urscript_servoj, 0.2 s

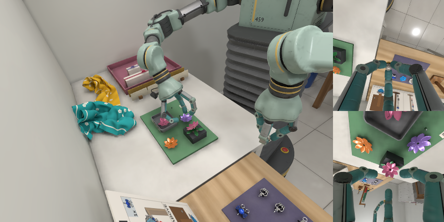R joints 76 27 -81 77 -100 80 35, 570 -37 100, -5 54 -84, -97 19 18, 53, tips 0 -34 135, 30 18 136, -30 18 136. L joints 85 42 -81 98 -133 118 140, 520 230 150, 0 0 -100, -57 82 0, 11, tips 0 14 146, 12 -7 146, -12 -7 146. Torso joints 361. Base. Camera 902 329 562, -43 -62 -65, -74 66 -14
servoj([1.3312, 0.4713, -1.4154, 1.3405, -1.7451, 1.3879, 0.6090]) # right
rq_move(159) # right
set_thumb([0.000, -0.034, 0.135]) # right
set_index([0.030, 0.018, 0.136]) # right
set_middle([-0.030, 0.018, 0.136]) # right
servoj([1.4786, 0.7317, -1.4149, 1.7041, -2.3269, 2.0568, 2.4482]) # left
rq_move(234) # left
set_thumb([0.000, 0.014, 0.146]) # left
set_index([0.012, -0.007, 0.146]) # left
set_middle([-0.012, -0.007, 0.146]) # left
set_torso([0.361])
set_base([0.000, 0.000, 0.0000])

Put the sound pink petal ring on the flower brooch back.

servoj([1.3224, 0.4679, -1.4137, 1.3380, -1.7451, 1.3790, 0.6108]) # right
set_index([0.030, 0.017, 0.136]) # right
servoj([1.4791, 0.7310, -1.4160, 1.7044, -2.3272, 2.0581, 2.4489]) # left
rq_move(255) # left
set_thumb([-0.001, 0.008, 0.143]) # left
set_index([0.006, -0.004, 0.144]) # left
set_middle([-0.004, -0.001, 0.142]) # left
set_base([0.000, 0.000, 0.0003])
